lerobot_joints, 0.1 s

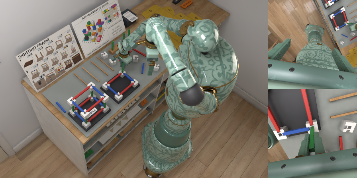R joints 48 53 -66 104 94 -101 34, 403 -282 129, 0 0 -100, 71 -71 0, 11. L joints 150 25 -101 84 -93 141 -172, 325 123 674, 0 0 -100, 0 -100 0, 110. Torso joints 495. Base. Camera 508 889 1612, -10 -55 -83, -100 5 9
{"right_j1.pos": 47.7, "right_j2.pos": 52.9, "right_j3.pos": -65.7, "right_j4.pos": 104.4, "right_j5.pos": 94.0, "right_j6.pos": -101.4, "right_j7.pos": 33.7, "right_grip.pos": 10, "left_j1.pos": 150.5, "left_j2.pos": 25.3, "left_j3.pos": -101.4, "left_j4.pos": 84.1, "left_j5.pos": -92.7, "left_j6.pos": 141.3, "left_j7.pos": -172.1, "left_grip.pos": 100, "t1.pos": 495.1, "forward.pos": 0.0, "left.pos": 0.0, "turn_left.pos": 0.0}

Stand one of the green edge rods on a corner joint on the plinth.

{"right_j1.pos": 47.7, "right_j2.pos": 52.9, "right_j3.pos": -65.7, "right_j4.pos": 104.4, "right_j5.pos": 93.9, "right_j6.pos": -101.3, "right_j7.pos": 33.6, "right_grip.pos": 0, "left_j1.pos": 150.5, "left_j2.pos": 25.3, "left_j3.pos": -101.4, "left_j4.pos": 84.0, "left_j5.pos": -92.8, "left_j6.pos": 141.3, "left_j7.pos": -172.2, "left_grip.pos": 100, "t1.pos": 495.0, "forward.pos": 0.0, "left.pos": 0.0, "turn_left.pos": 0.0}
